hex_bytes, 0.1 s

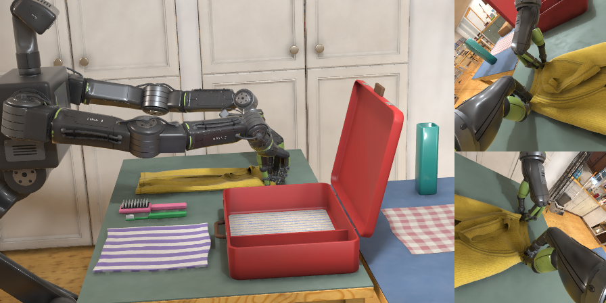R 91 655 1957, 0 100 6, 55 -5 84, 0, tips 15 37 125, 21 51 126, 8 52 126, -13 47 122, -28 49 110. L 88 656 2082, 1 100 -6, -61 5 79, 0, tips 8 -48 120, 18 -56 125, 3 -58 126, -12 -50 122, -27 -52 109. Base. Camera 672, -1 28 96, 100 5 0

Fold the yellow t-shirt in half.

800800800800800800FFF800800800800800800800800800800800800800800800800800800800800800FFF8008008007FC812801800800800800800800800800800800800800
